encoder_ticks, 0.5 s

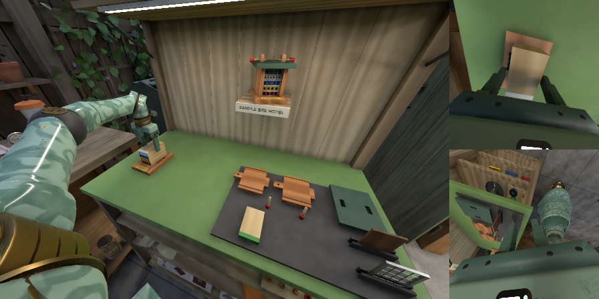R joints 115 77 -99 87 -96 111 -155, 462 -423 1038, 1 47 -88, -76 -57 -31, 31. L joints 115 70 -119 49 -107 99 -45, 459 668 948, 0 0 -100, 16 -99 0, 72. Torso joints 286. Base. Head 34 34. Camera 160 49 1340, 68 46 -57, 56 -83 0
3359,2929,925,3040,961,3309,283,31,3359,2849,691,2606,831,3176,1537,72,286,0,0,2048,2432,2440

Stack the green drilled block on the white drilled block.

3359,2930,925,3040,961,3309,283,31,3419,2853,681,2623,784,3236,1522,72,286,0,0,2048,2432,2441
